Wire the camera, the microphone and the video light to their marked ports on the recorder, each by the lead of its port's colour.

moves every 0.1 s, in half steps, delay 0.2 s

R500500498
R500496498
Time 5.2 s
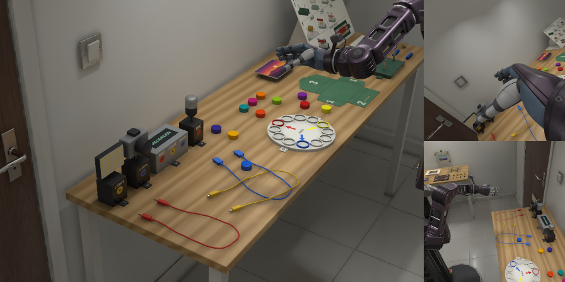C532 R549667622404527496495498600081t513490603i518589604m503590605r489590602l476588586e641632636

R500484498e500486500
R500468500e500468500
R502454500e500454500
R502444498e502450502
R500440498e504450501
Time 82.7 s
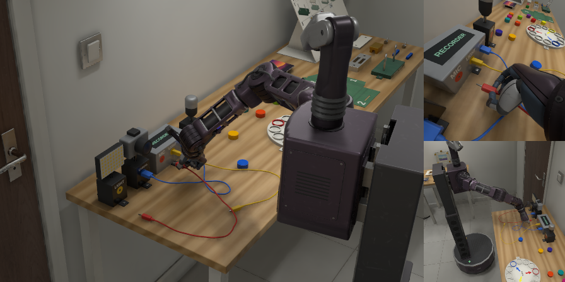C532 R484772652454588510557521579000t515528591i515549592m505529564r492535547l483532545e542685625

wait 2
R495498503
R489498507
R479498512
R472498516500498500500
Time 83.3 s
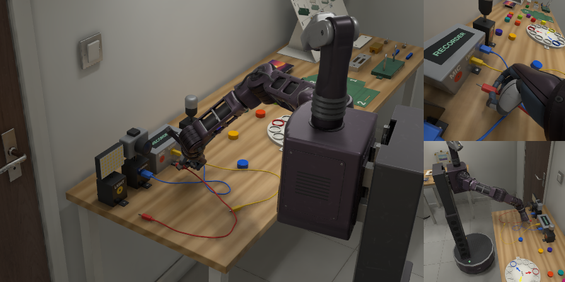C532 R483772652454588511557520579000t515528591i515549592m505529564r492535547l483532545e541686625

R469498517
R474498515
R482498509
R490498505
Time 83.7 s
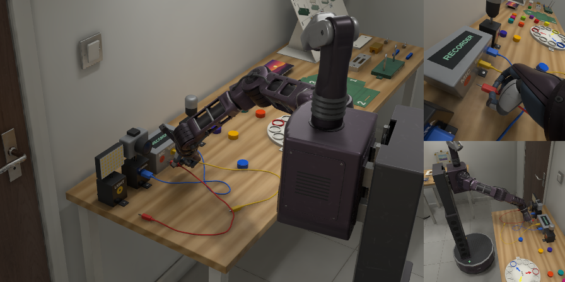C532 R479772655454588510557520580000t515528591i515549592m505529564r492535547l483532545e537687623

hold
hold
hold
hold
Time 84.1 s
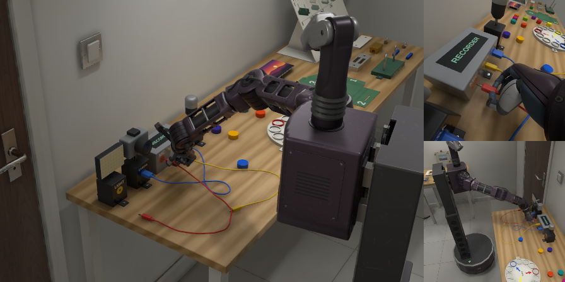C532 R476772657454588510557521580000t515528591i515549592m505529564r492535547l483532545e535689621

R500496500501502503500
R497496501
R495498503
R493498502
R493498502
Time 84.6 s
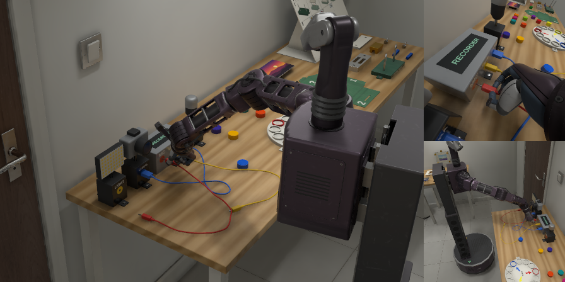C532 R475772658453588511557521579000t515528591i515549592m505529564r492535547l483532545e535689621

hold
hold
hold
hold
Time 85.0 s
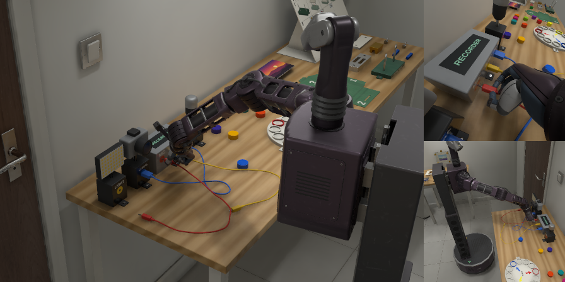C532 R474772659453588511557521579000t514529591i515550592m505529564r492535547l483532545e534689621

R494498498500502500500
R492498499500504500500
R489498501500506500500
R489498503500508500500
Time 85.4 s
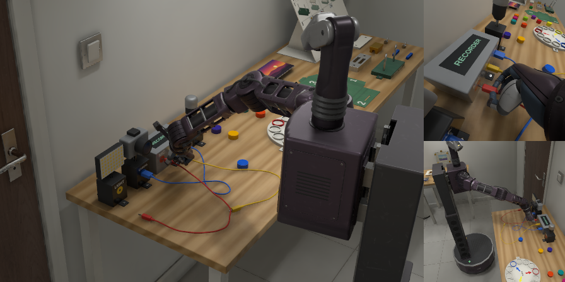C532 R474772659453588511558521579000t514529590i515550592m505529564r492535547l483532545e534689620

R487500502500508500500
R487500500500506500500
hold
hold
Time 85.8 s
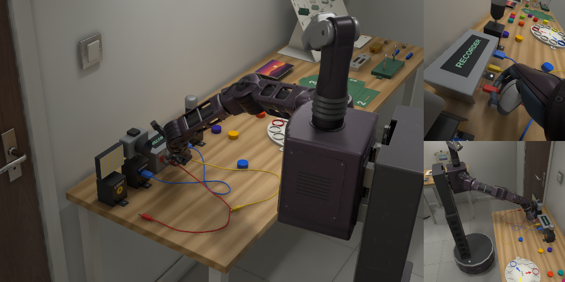C532 R473772659454588513562521576000t513530590i515551593m505529564r492535547l483532545e531690619

hold
hold
hold
hold
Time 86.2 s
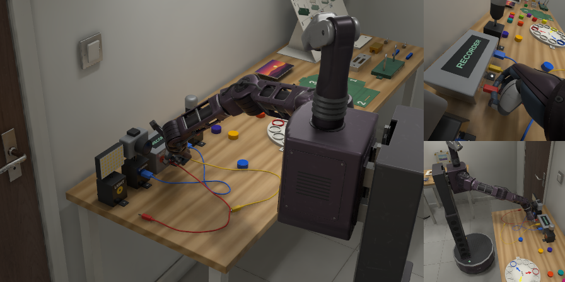C532 R472772659454588514563521575000t512531589i515551593m505529564r492535547l483532545e530691618

hold
Rm500499508
Rm500500509
Rm500500508
Rm500501509
Rm500503511
Rm500506512
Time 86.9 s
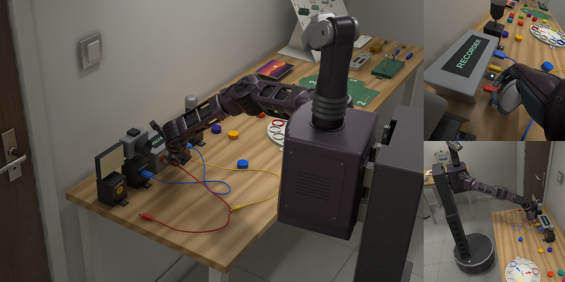C532 R472772659454588514563521575000t512531590i515551593m505527571r492535547l483532545e530691618

Rm500509514
hold
Rm499504502
Rm497505501
Rm497506502
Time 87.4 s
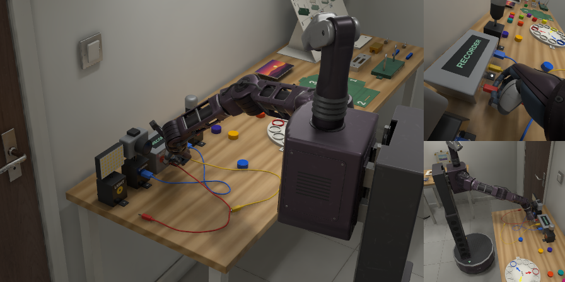C532 R472772659454588514563521575000t512532590i515552594m506526575r492535547l483532545e530691618

Rm498505504
Rm499504507
R494498498500500500500m501503509
R492500499500502500500
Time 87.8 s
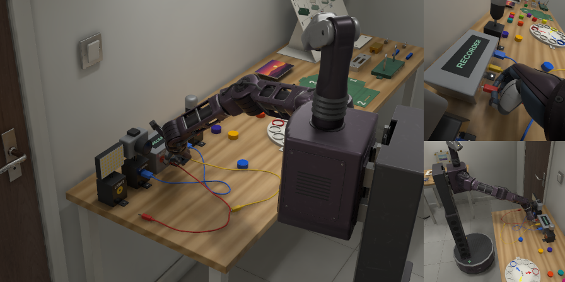C532 R472772659454588514563521575000t512532590i515552594m503529572r492535547l483532545e530691618

R487498500500504500500m503499502
R484498503502506501500m504499503
R484500505502506501500m504499505
R481502507500506500500m502500507
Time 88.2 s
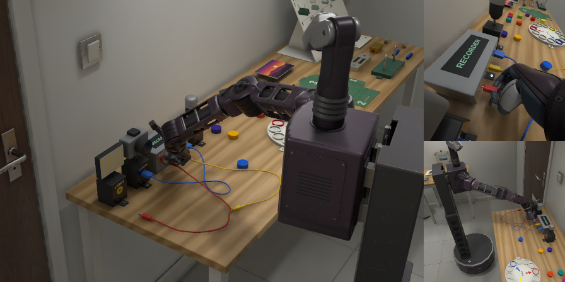C532 R472772659455588515564521574000t512532590i515552593m505527573r492535547l483532545e529691617

R479502508500504500500m499502508
R480504508500506500500m496504508
R481502507
hold
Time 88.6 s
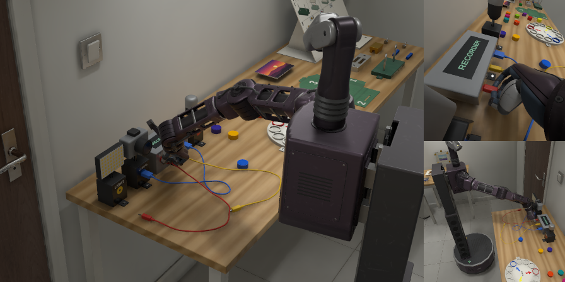C532 R471772660455588517567520571000t512532590i515552593m507526574r492535547l483532545e527693615

hold
R486502504500496500500t505519485i505475481m500502500
R491502503500492500500t502507496i502490495m500501500
R493502502500488500500t500499500i500501500
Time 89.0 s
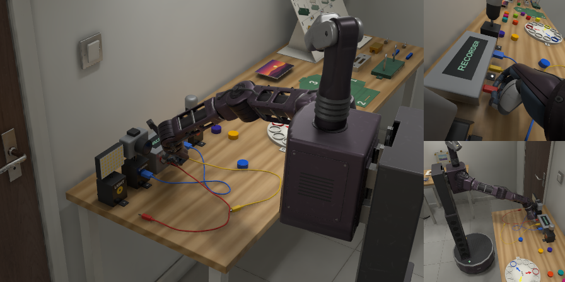C532 R471772660455588518568520570000t512532590i515552593m504526574r492535547l483532545e526694614

R496500499500488500500t500497500i499504500m500500501
R497500497500490500500t500495500i499506500
R497498497498494499500t501487500i498511498m501503497r500499503l500500502
R499498497498496499500t501490501i499505498m501508493
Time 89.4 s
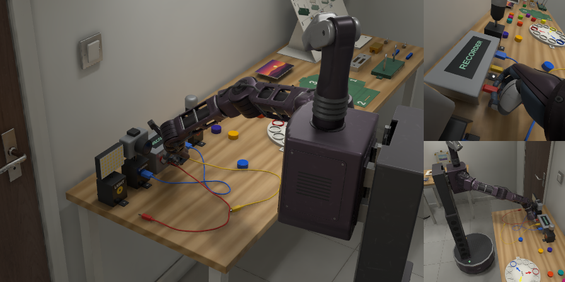C532 R471772660454588515564521574000t511530590i515554594m504527572r492535547l483532545e529692617

R499498497t502494501i500501499m501507493r500499506l500500502
R506492496500502500500m500507495
R511484491502504501500t501500500m500503498l500500501
R521470486503506499500m500502499r500500502
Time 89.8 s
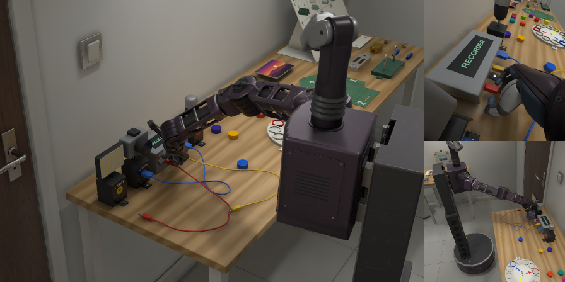C532 R471772660454588513562521576015t513519590i514560592m505534565r492534552l482531548e529691617

R529458480503506497500m500500499l500501501
R540438475506498496500
R546428468508488494500r500500501
R547426458510478495500l500501501
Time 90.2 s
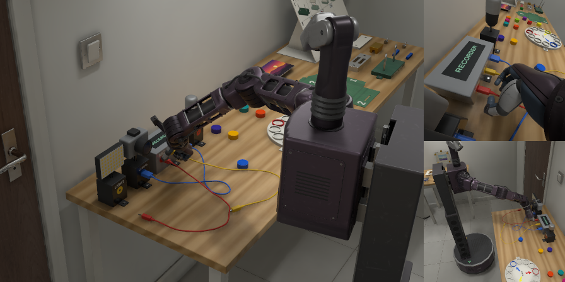C532 R475765657455588516565519574016t514519590i514560592m505536563r492534555l482532549e533687621

R540434448510472495500e557446527
R520458431506476496500
R497482417501482496500
R475510400499490497500
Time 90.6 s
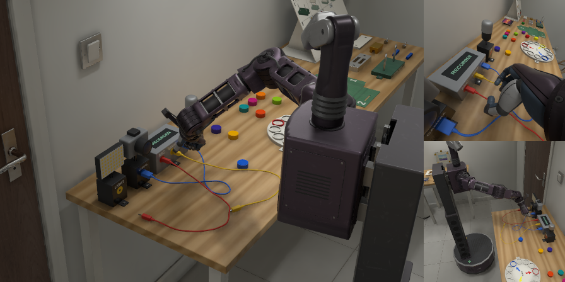C532 R483752649456588516553512584016t514519590i514560592m505536562r492534556l482533550e545676628

R462522389499494497500e433508472
R460528382503496497500e405498455
R462528383509496497500e390490437
R466536384511498497500e381494418
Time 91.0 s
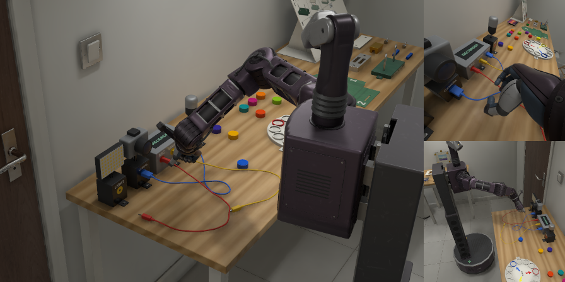C532 R479754630456589512548512587016t514519590i514560592m505536562r492534556l482533550e539675625

R468546391509500497500e388508405
R470552402508504494500e403522402
R474552416508504494500e427536412
R482544438506504496500e448534427
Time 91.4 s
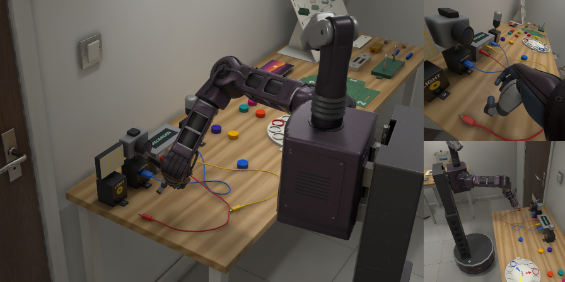C532 R472761611457589517547505588016t514519590i514560592m505536562r492534556l482533550e517675611

R488528458504502499500
R496514480502502501500
hold
R501500496
